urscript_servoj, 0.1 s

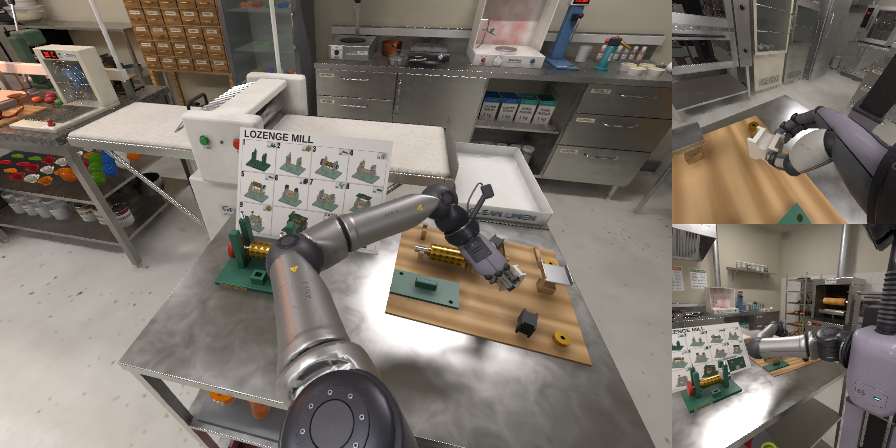R joints 70 53 -80 93 56 -70 119, -176 -546 135, -59 -27 -77, -41 91 0, 21, tips 13 24 104, 20 58 105, 6 58 104, -8 36 47. Torso joints 719. Base. Head -78 40. Camera 67 -86 602, 16 -75 -64, -98 -21 0
servoj([1.2235, 0.9283, -1.3890, 1.6279, 0.9745, -1.2193, 2.0771])
rq_move(187)
set_thumb([0.013, 0.024, 0.104])
set_index([0.020, 0.058, 0.105])
set_middle([0.006, 0.058, 0.104])
set_ring([-0.008, 0.036, 0.047])
set_torso([0.719])
set_base([0.000, 0.000, 0.0000])
set_head([-1.3597, 0.6988])

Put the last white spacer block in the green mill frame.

servoj([1.2856, 0.6940, -1.5158, 1.7780, 0.9890, -1.2420, 2.0102])
rq_move(235)
set_thumb([0.017, 0.052, 0.092])
set_index([0.018, 0.043, 0.101])
set_middle([0.004, 0.044, 0.099])
set_ring([-0.008, 0.037, 0.046])
